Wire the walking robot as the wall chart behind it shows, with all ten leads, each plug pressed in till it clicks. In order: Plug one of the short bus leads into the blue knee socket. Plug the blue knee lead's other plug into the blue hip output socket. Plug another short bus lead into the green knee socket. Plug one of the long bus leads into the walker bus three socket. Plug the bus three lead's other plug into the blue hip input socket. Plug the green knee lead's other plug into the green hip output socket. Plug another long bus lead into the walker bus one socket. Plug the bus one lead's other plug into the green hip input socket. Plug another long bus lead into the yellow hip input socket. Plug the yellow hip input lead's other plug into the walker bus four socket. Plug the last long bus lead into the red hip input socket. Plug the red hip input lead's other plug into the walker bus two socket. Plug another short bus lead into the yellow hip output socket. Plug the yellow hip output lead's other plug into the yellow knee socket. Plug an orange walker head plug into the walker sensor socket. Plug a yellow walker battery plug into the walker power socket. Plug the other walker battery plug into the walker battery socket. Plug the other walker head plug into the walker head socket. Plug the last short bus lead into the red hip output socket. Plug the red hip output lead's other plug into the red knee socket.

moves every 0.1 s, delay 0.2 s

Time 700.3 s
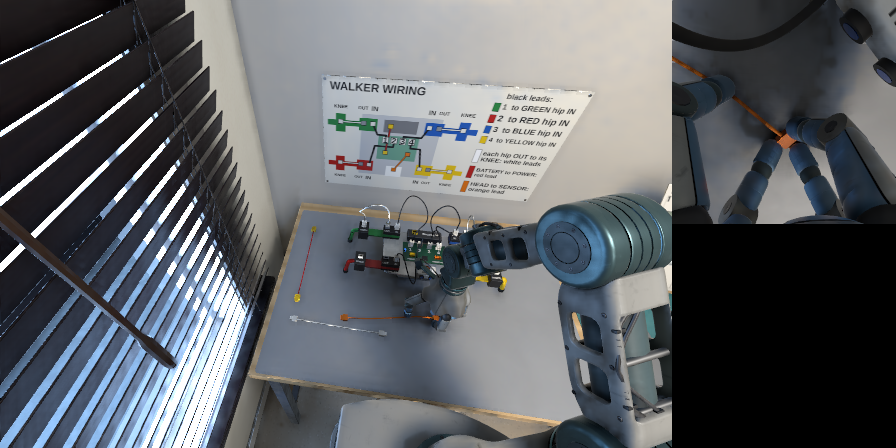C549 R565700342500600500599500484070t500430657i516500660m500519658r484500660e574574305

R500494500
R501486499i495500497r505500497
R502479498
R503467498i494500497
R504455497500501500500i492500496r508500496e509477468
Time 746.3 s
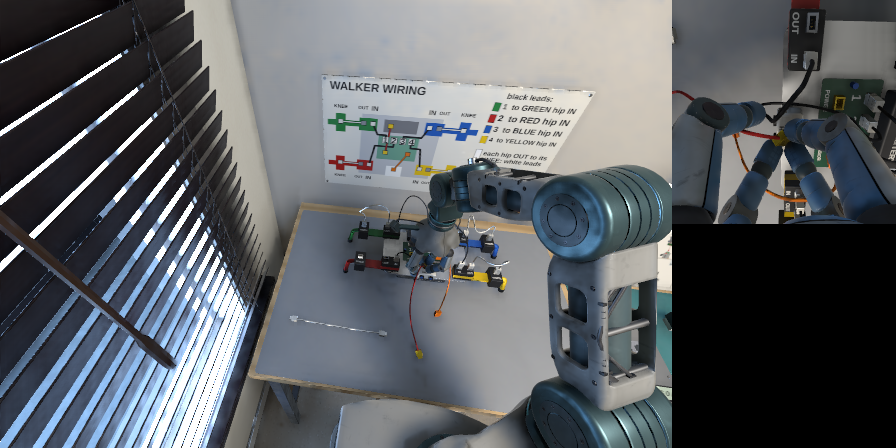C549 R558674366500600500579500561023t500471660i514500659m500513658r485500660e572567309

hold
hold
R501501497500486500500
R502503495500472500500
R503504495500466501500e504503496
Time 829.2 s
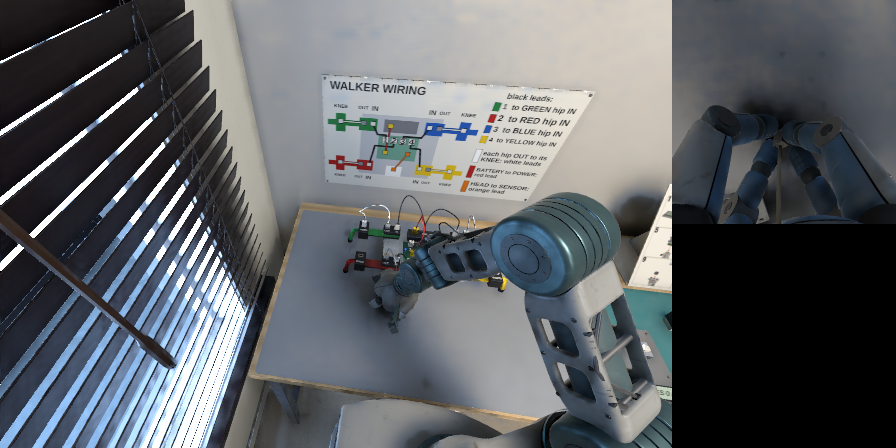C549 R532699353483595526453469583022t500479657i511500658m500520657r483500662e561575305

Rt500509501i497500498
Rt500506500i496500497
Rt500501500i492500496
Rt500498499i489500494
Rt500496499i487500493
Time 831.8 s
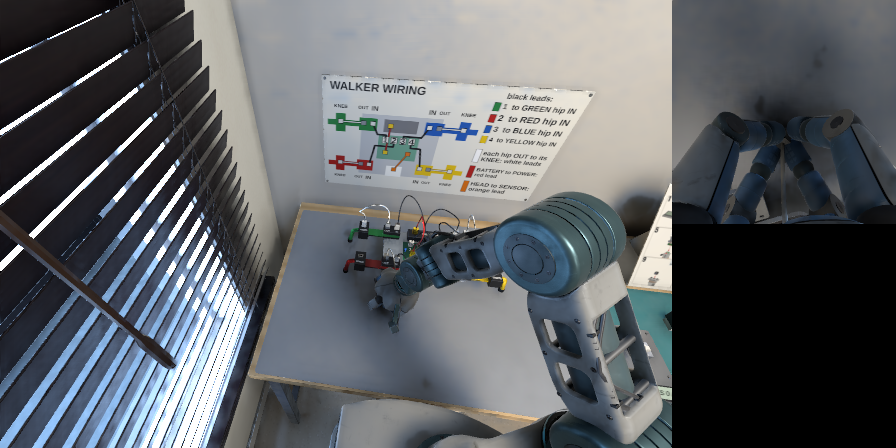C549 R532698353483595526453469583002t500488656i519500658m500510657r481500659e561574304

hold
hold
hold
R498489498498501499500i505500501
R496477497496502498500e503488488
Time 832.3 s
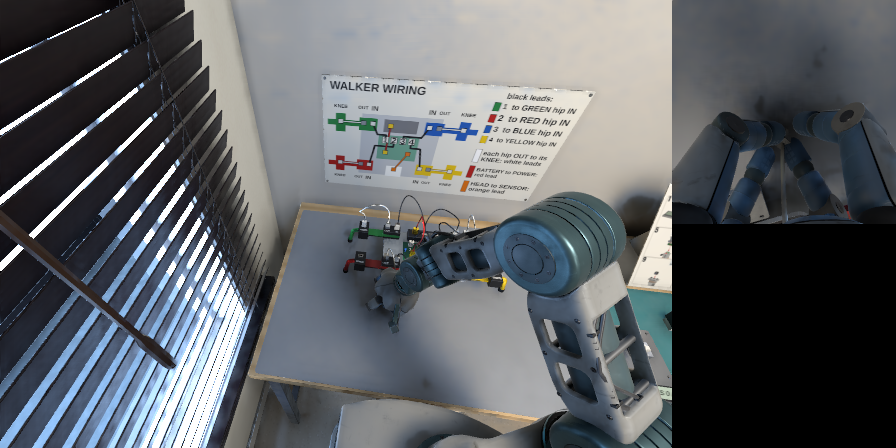C549 R532698353483595526453469583002t500488656i525500658m500510657r473500660e561574304

R493467498493504497500e503485488
R491463501490507495500e500486493
R487464508488511494500e495492502
R484467513487516494500e491498511
R483471518488519494500e486502521
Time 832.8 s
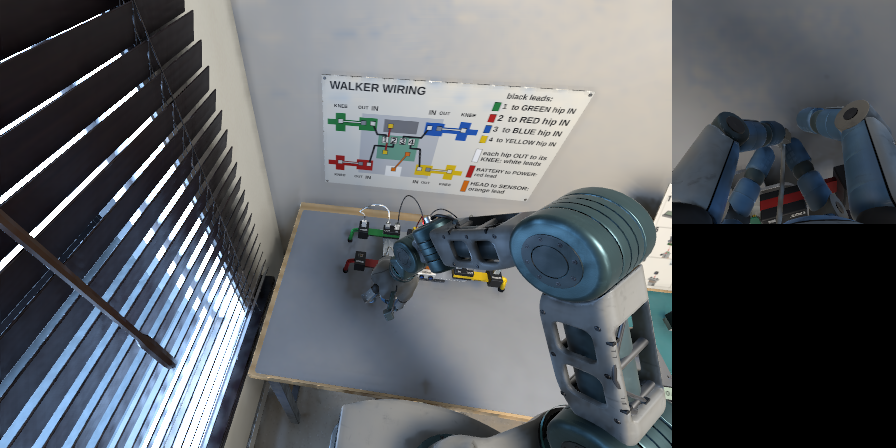C549 R528682353491599514461484591002t500488656i530500659m500510657r473500660e561567300

R482476522490520495500
R483481527494521497500
R486486531497520499500
R488492535499518500500
R491498536500516500500
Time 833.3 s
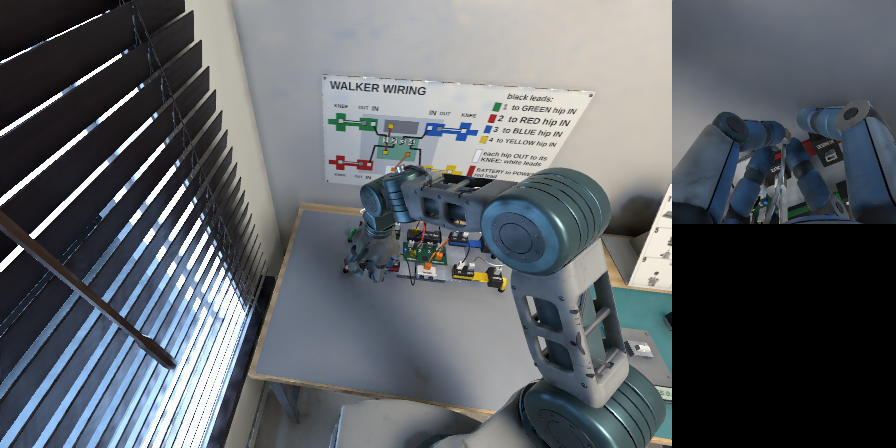C549 R521670363500600500492500600002t500488656i530500659m500510657r473500660e554570312

R493505529501512500500
R496509520501508500500
R498507510501504500500
hold
hold
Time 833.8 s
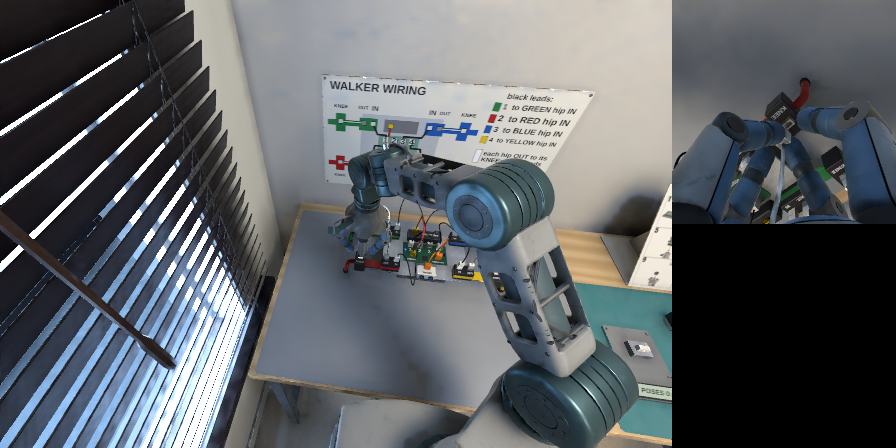C549 R517672378500600500515500599002t500488656i530500659m500510657r473500660e550576322

hold
R500504500499501494500
R499507500498503489500
R497508500499502491500
R499507499
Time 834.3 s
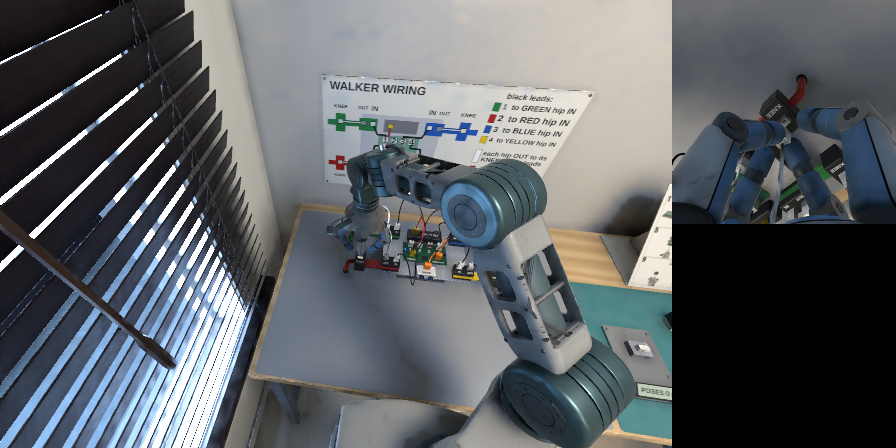C549 R517673378508600498517500599002t500488656i530500659m500510657r473500660e546577323

R502506499
R500505500
R499505500
R500505500
R501506499
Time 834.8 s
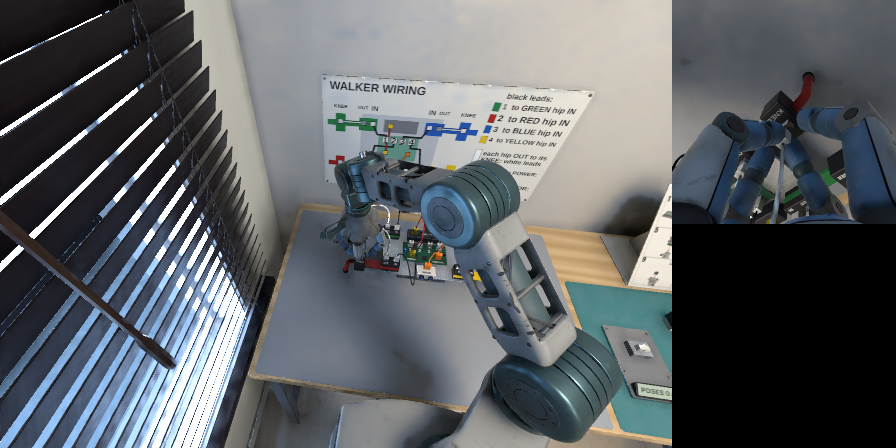C549 R517676378511599499518500598002t500488656i530500659m500509656r473500660e543579324

R501507499
R501507499
hold
hold
R501507499
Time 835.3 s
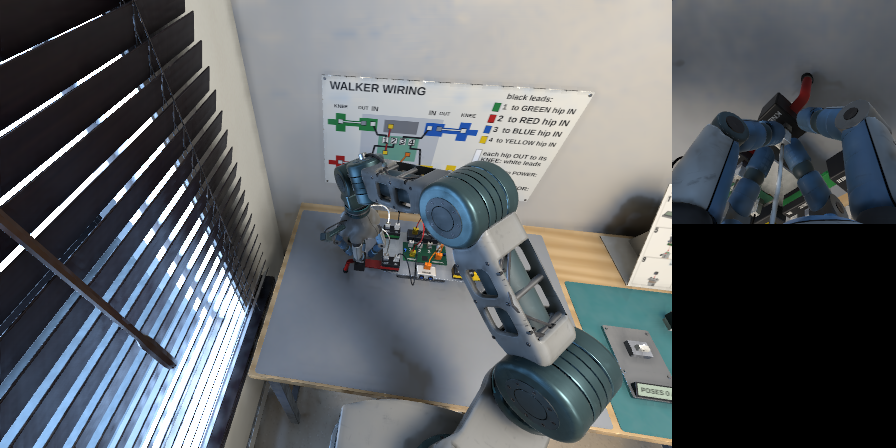C549 R517677378511599499517499598002t500488656i530500659m500509656r473500660e543579325

R501508499
R501508499
R501506499
hold
hold
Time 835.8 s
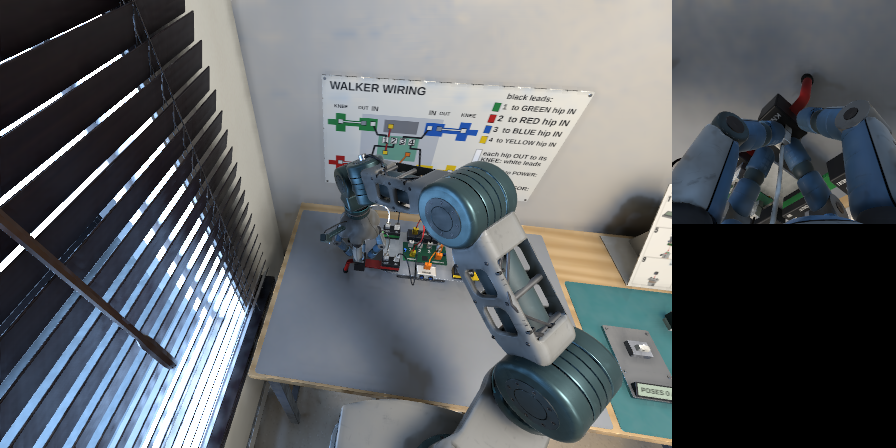C549 R517678378511599499517499598002t500488656i530500659m500509656r473500660e543579325

R501503499
R501500499
R501500499
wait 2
Rt500492498m500506500
hold
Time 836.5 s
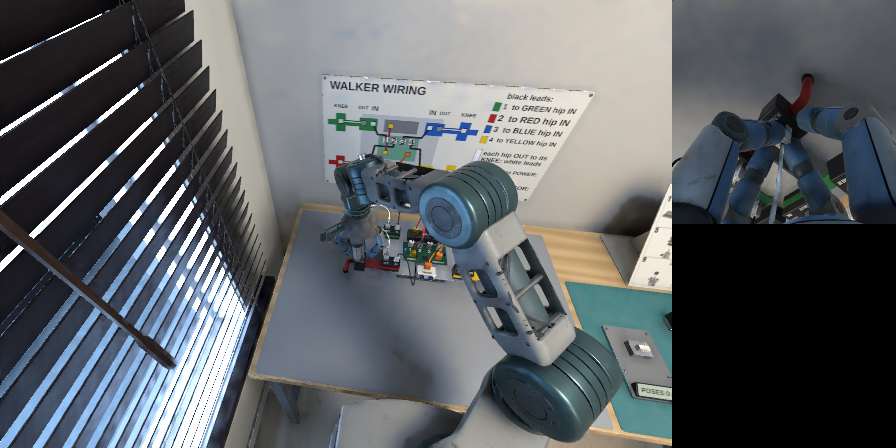C549 R517677378511599499517499598002t500488656i530500659m500509656r473500660e543579324

R500500499t500492498
Rt500490501m500506500
Rt500495502i500500499m500507500r498500499
Rt500498503i501500499m500505501r497500499
Rr496500499
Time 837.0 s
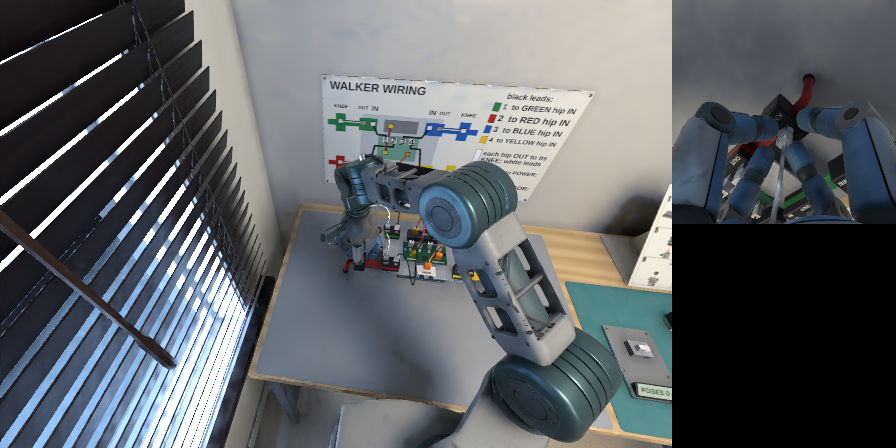C549 R517678378511599498517500598020t500476655i530500659m500516656r473500660e543579324

Rr498500498
hold
hold
R500490499500503503500
R500479498501506506500e516491490
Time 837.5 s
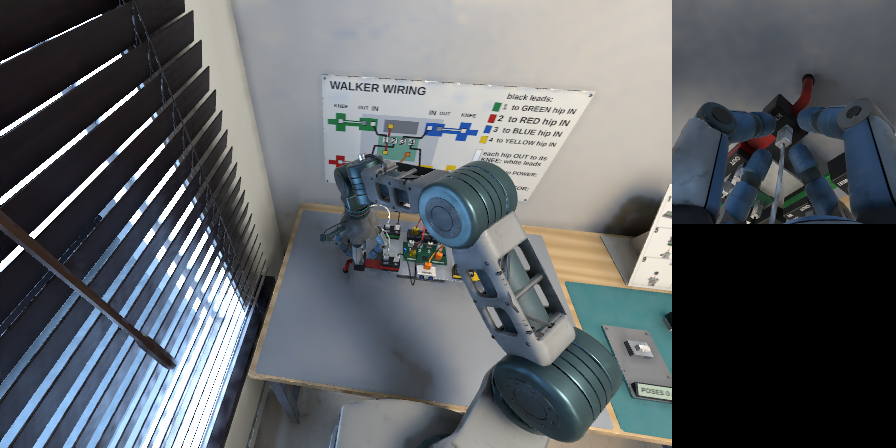C549 R517677378511599499517500598025t500476657i530500658m500520657r470500658e543579324

R500472497502508507500e518489487
R499470496502509507500
R497471497501508505500
R498474497500507502500
R499484498499504500500
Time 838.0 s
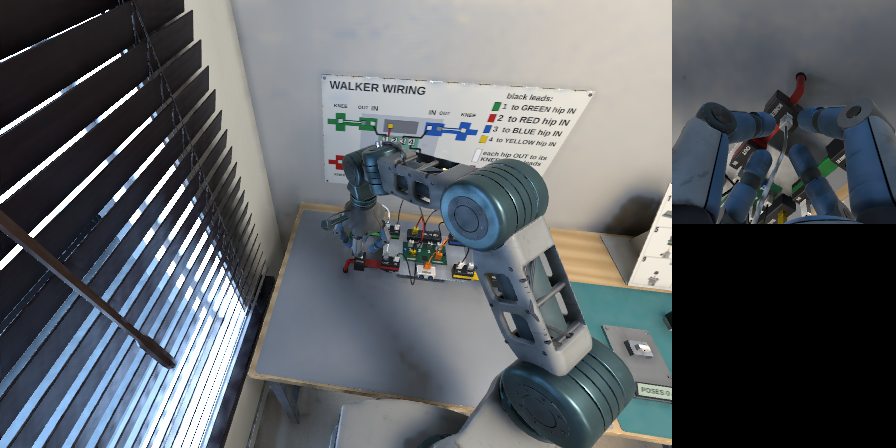C549 R516663376500600501531499595025t500476657i531500658m500520657r470500658e551572318

hold
hold
hold
R498490497t500492500i501500500m500511501r499500500
R496479491t500481500i513500500m500523501r487500500
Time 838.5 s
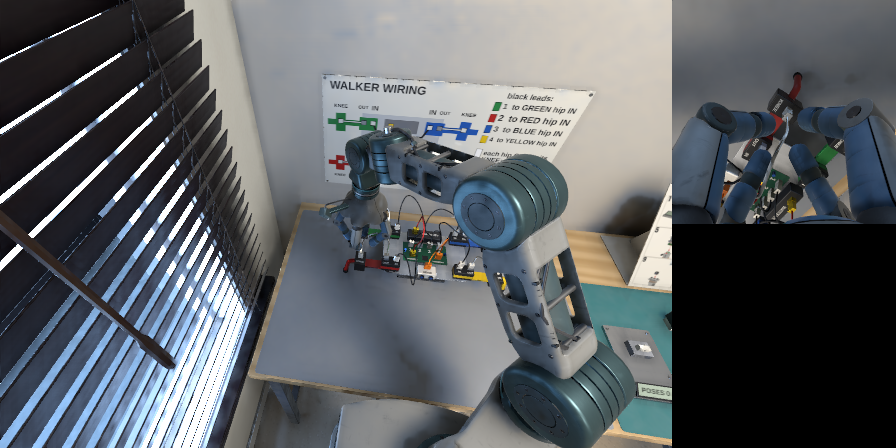C549 R515659376500600500534500594025t500476657i531500658m500520657r470500658e551571317

R495474479500499501500t500471500i524500499m500533500r476500499
R494475467500497500500r478500500
R494481456500495500500
R493488449499494500500i505500500
R493491446499493500500
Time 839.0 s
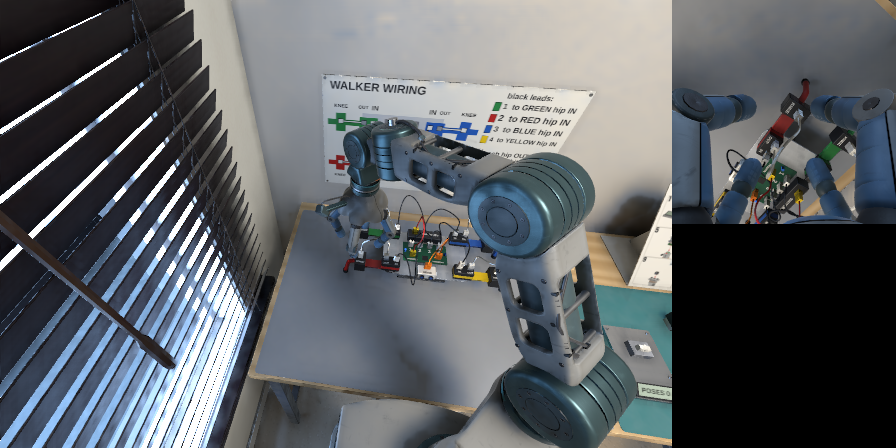C549 R513649365500600501532499595085t500448657i551500657m500551658r449500658e554563306

R493492446499493500500
R493492447499493500500
R494493450499494500500
R495494459499495500500
R496496470499496499500
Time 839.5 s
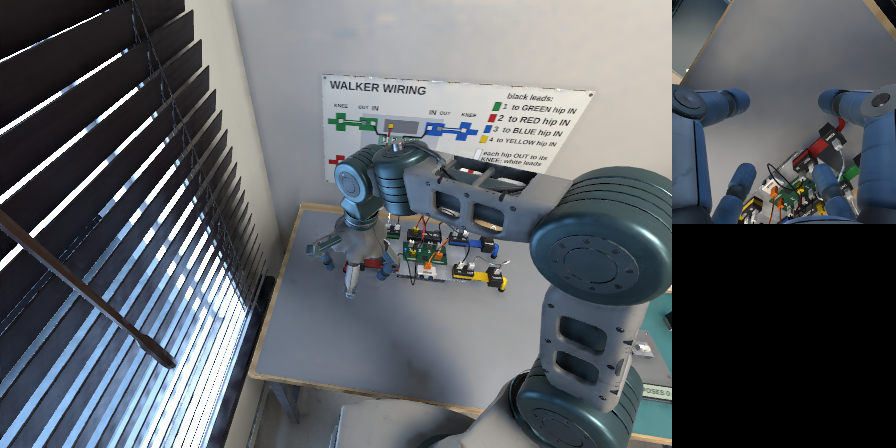C549 R509644334499600501519499598090t500446657i554500657m500555657r446500658e561556289

R498498484
R499500495499499500500
R500500500e499503498
hold
hold
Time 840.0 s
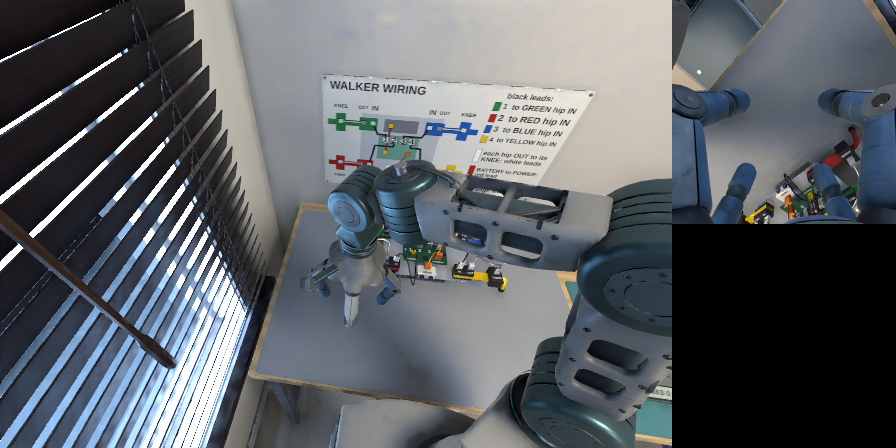C549 R508643326500600500515500599090t500446657i554500658m500555657r446500658e563555285

hold
hold
hold
hold
hold
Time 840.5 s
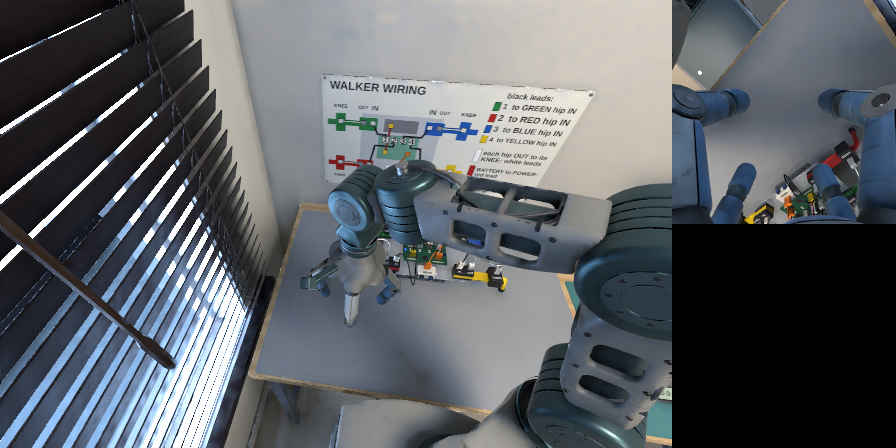C549 R508643326500600500515500599090t500446657i554500658m500555657r446500658e563556285

hold
hold
hold
hold
hold
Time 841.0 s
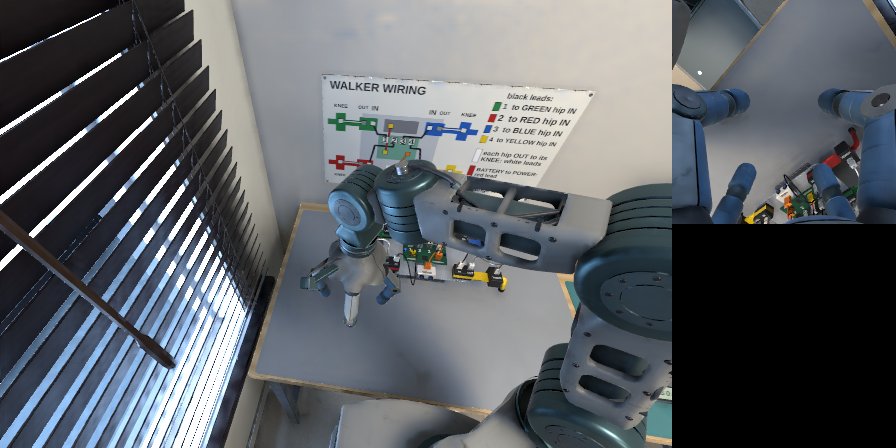C549 R508643326500600500515500599090t500446657i554500658m500555657r446500658e563556285

hold
hold
hold
hold
hold
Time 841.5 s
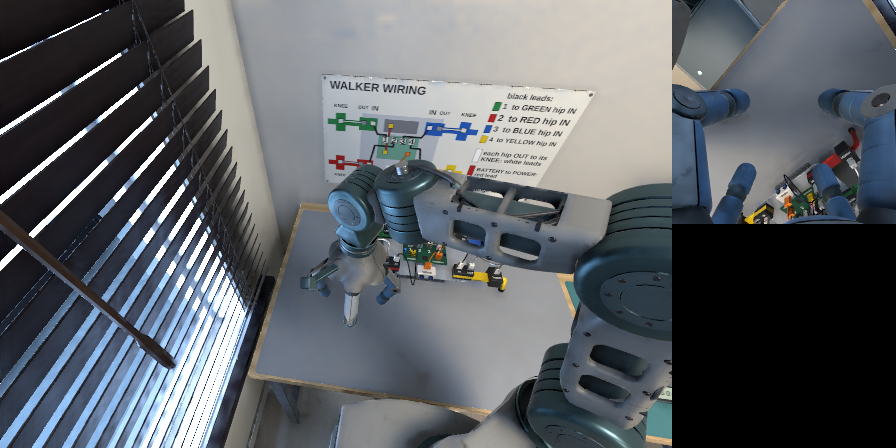C549 R508643326500600500515500599090t500446657i554500658m500555657r446500658e563556285

done
